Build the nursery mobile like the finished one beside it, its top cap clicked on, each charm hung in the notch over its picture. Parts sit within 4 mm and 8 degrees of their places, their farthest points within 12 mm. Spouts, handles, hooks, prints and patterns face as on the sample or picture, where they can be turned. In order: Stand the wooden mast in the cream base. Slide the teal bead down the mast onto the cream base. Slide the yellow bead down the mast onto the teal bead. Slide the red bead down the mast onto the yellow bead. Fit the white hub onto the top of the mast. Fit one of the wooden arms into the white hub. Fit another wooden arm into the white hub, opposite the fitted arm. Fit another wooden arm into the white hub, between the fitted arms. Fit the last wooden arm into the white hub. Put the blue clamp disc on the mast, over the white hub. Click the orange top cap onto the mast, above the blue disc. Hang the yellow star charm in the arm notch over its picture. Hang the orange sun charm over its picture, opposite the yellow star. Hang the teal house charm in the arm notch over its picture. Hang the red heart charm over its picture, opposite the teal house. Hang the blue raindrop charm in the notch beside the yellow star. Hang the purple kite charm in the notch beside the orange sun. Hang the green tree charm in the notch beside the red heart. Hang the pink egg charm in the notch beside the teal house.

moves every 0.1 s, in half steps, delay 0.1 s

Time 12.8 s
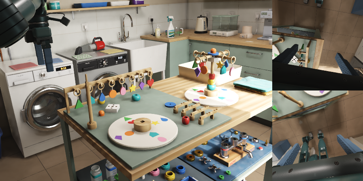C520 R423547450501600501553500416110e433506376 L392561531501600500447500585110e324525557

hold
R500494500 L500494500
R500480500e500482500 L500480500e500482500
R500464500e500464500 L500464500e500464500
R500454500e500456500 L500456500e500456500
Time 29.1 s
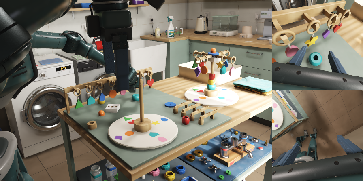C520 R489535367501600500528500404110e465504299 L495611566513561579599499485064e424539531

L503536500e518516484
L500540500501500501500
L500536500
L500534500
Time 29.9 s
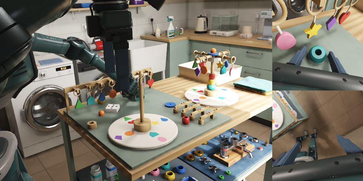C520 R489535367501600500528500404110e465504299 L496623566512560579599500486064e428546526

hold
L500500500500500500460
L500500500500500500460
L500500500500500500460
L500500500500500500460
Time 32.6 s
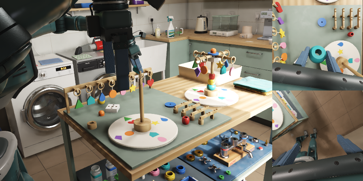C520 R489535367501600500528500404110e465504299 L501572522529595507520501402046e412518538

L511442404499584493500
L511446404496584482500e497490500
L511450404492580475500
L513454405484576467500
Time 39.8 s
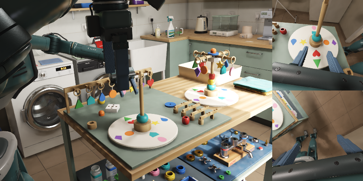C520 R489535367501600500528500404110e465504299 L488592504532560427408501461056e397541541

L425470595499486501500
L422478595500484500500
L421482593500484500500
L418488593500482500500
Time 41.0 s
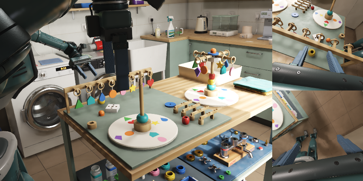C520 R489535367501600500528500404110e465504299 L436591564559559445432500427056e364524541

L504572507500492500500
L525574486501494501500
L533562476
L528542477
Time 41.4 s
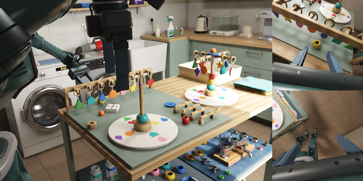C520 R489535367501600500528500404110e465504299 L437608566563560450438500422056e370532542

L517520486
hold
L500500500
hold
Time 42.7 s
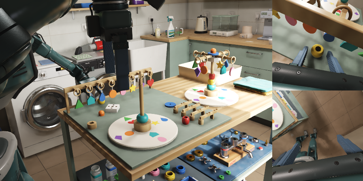C520 R489535367501600500528500404110e465504299 L449620557563559449437500422056e376540542

L511512492
hold
hold
hold
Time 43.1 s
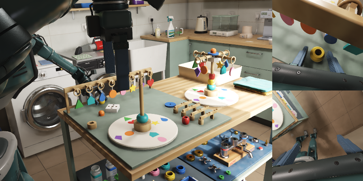C520 R489535367501600500528500404110e465504299 L451623555563559450437500422056e377541542

L500500500500500500460
L500500500500500500460
L500500500500500500460
L500500500500500500460
L500500500500500500490
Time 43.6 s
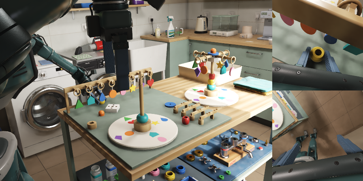C520 R489535367501600500528500404110e465504299 L451623555563559450437501422040e377541542

L500500500500500500490
L500500500500500500490
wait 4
L486486511
L472470523
L462460530
L460456531
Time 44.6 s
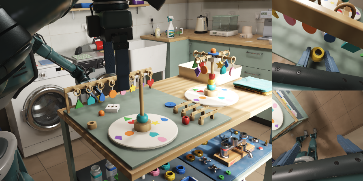C520 R489535367501600500528500404110e465504299 L448620558563559450437501422039e375539542

L460454534
L462450533
L472440525
L487430516500498500500
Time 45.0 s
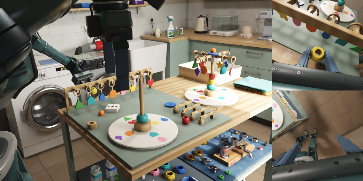C520 R489535367501600500528500404110e465504299 L439610565563559450437501422039e370533542

L516422496
L542416477500496500500
L564416459500494500500
L575420445499494499500
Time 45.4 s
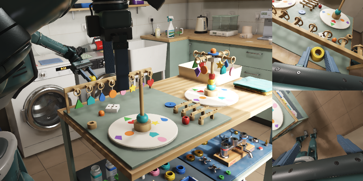C520 R489535367501600500528500404110e465504299 L443591563564560452439501420039e362522541

L581430433499494499500
L581438428500492500500
L581442425500492500500
L579444421500492500500
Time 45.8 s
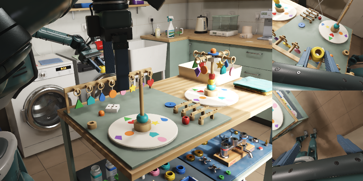C520 R489535367501600500528500404110e465504299 L460576548566560455444501417039e361519540

L579450415499492499500
L576454412499492499500
L573456409500492500500
L571456407500492500500
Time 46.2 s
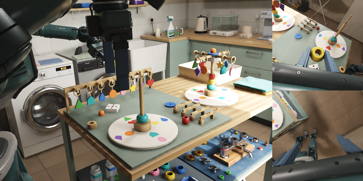C520 R489535367501600500528500404110e465504299 L477565530569560459448501414039e367524542

L568460404499492499500
L566464402500492500500e571536508
L564466400499492501500
L561466397500490500500
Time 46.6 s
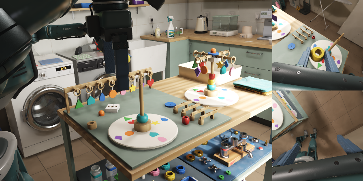C520 R489535367501600500528500404110e465504299 L490557511571560463452501412039e377531543

L557474395500490500500
L554478395500492500500
L548490401500494500500
L538502414500494500500
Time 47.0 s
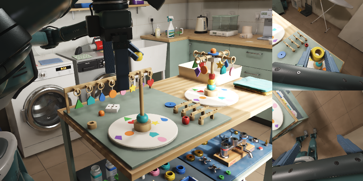C520 R489535367501600500528500404110e465504299 L504550485573560467458502409039e405538540

L524516442
L511524469
L503520489
L500508497
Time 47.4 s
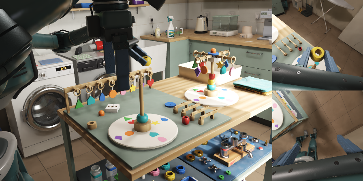C520 R489535367501600500528500404110e465504299 L509553474574560469460502408039e412541537

hold
hold
L490502504
L482506507
L477506508
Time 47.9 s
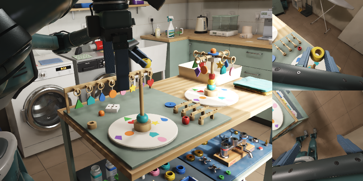C520 R489535367501600500528500404110e465504299 L508554474574560469460501408039e411542537

L479506510
L486508506499502501500
L493510504
L496516501
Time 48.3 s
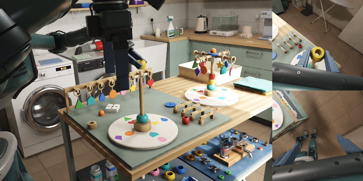C520 R489535367501600500528500404110e465504299 L504556476574560468460501409039e406542539

L497524500
L500526500
L500526500
L500528500
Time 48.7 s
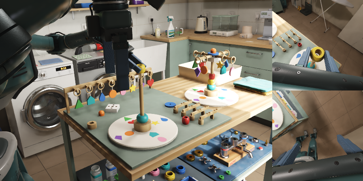C520 R489535367501600500528500404110e465504299 L504561476573560468460501409039e405544539

L500526500
L500514500
L500504500
L500500500
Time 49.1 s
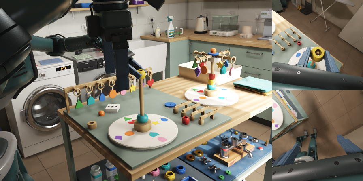C520 R489535367501600500528500404110e465504299 L504565476573560468460501409039e404545539

hold
L500502500
L501510501
L501518501501498499500
L500520500
L499522499
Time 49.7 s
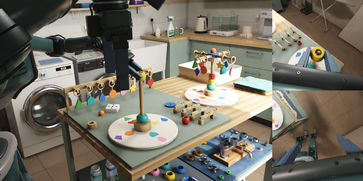C520 R489535367501600500528500404110e465504299 L504568476574560469460502408039e404546538

L500520500
L500518500
hold
hold
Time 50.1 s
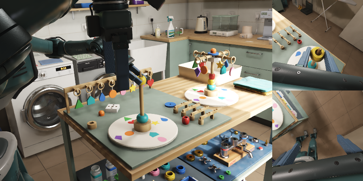C520 R489535367501600500528500404110e465504299 L504572476574560469460502408039e403548538

hold
L500524500e497500500
L501552501
L500570503
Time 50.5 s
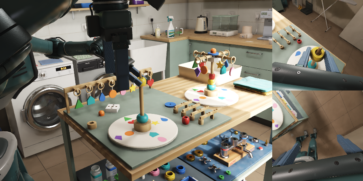C520 R489535367501600500528500404110e465504299 L504576476574560469460502408039e403549538

L499576501
L499580499
L499578499
L499568501
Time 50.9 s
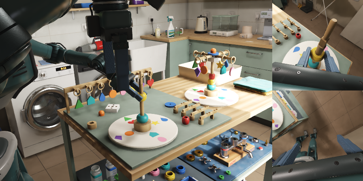C520 R489535367501600500528500404110e465504299 L504592476574560469460501408039e401556535

L499552501
L500536500
L500524500
L500514500
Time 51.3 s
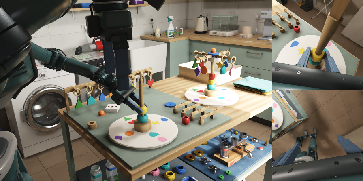C520 R489535367501600500528500404110e465504299 L504602477574559469460501408039e400559534

hold
L500500500499500501500
hold
hold
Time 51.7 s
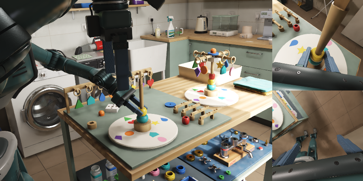C520 R489535367501600500528500404110e465504299 L504604476574559469460501408039e400560533

L500500500500500500513
hold
hold
hold
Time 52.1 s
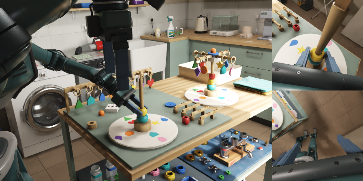C520 R489535367501600500528500404110e465504299 L504604477574560468460501408052e400560533

L500500500
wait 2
L483486508500500500496
L467472516
L456464521
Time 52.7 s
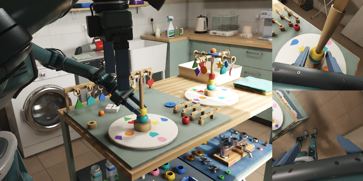C520 R489535367501600500528500404110e465504299 L501601478574560468460501408048e397557535

L455462523e458456525
L465466530500498500500e463454523
L484472538500496500500
L514480551500492500500
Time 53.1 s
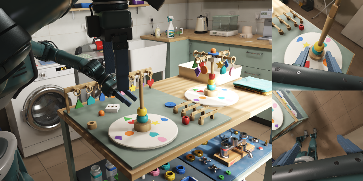C520 R489535367501600500528500404110e465504299 L493594485574560470462501408048e389548540

L547490561500486500500
L579502557500482500500
L603512544500482500500
L616522523500484500500e590540466
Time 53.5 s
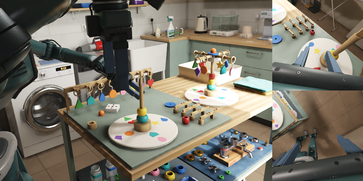C520 R489535367501600500528500404110e465504299 L509593496577559478473500404048e398551538

L619528506500484500500e600540453
L617536490501486499500e600540442
L613540477501490499500
L606544470500492500500
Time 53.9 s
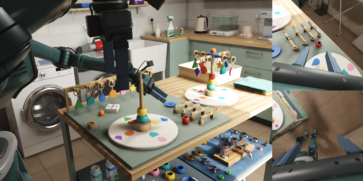C520 R489535367501600500528500404110e465504299 L531600496579559485481500402048e414558530

L593546469500494500500
L569542473501496499500
L542534480
L518520490
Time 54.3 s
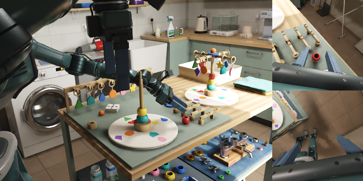C520 R489535367501600500528500404110e465504299 L550609490580559488485500401048e434563512

hold
L500502500
hold
L501504499
L500518500
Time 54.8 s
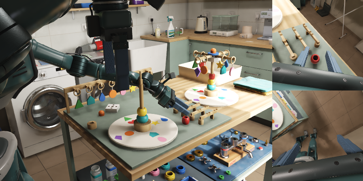C520 R489535367501600500528500404110e465504299 L551610490580559488485500401048e434563511

L500534500500500503500
L500540500
L500538500
L500536500
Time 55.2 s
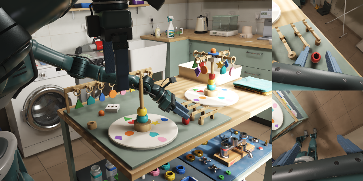C520 R489535367501600500528500404110e465504299 L551617490579560488485500401048e436565508

L500530500
L500518500
hold
hold
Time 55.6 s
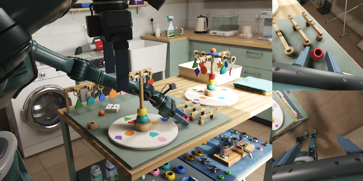C520 R489535367501600500528500404110e465504299 L551622490579560488485500401048e436566506

hold
L500500500500500500460
L500500500500500500460
L500500500500500500460
L500500500500500500464
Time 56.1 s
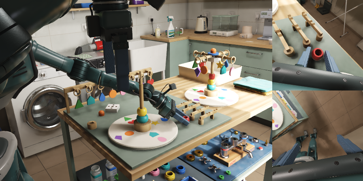C520 R489535367501600500528500404110e465504299 L551622490579560488485500401032e436566506

hold
hold
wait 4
L500476500
L500454500
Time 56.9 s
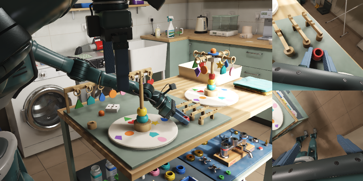C520 R489535367501600500528500404110e465504299 L551622490579560488485500401030e436566506

L500440500
L497434500
L489420500501508501500e490462544
L477408500501518504500
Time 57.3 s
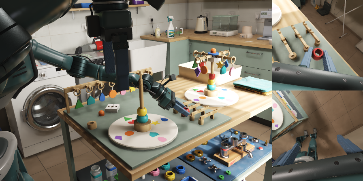C520 R489535367501600500528500404110e465504299 L551610490579560488485500401030e435563511

L460400494503534508500
L446396486503548511500
L435396480501554510500
L429398472501556507500
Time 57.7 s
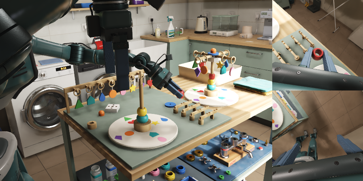C520 R489535367501600500528500404110e465504299 L541586488569565469459501409030e429548525

L425400468500558503500
L419404462499560499500
L415410458496558496500
L412418455492554494500
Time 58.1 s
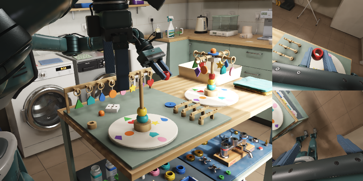C520 R489535367501600500528500404110e465504299 L526568482553566447428502430030e425543530

L417436456490548496500
L428458459490538496500
L450484470494524497500
L472504483497512500500
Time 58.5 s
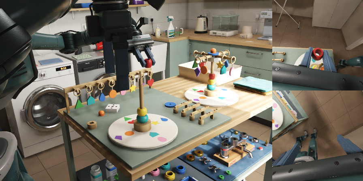C520 R489535367501600500528500404110e465504299 L507553472533561428408502460030e420542533

L487508493
hold
hold
hold
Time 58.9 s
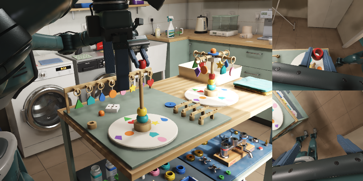C520 R489535367501600500528500404110e465504299 L504554471530561426407501463030e419542534

L499502507
L494506514
L493508518
L493506516500502500500
L496506513
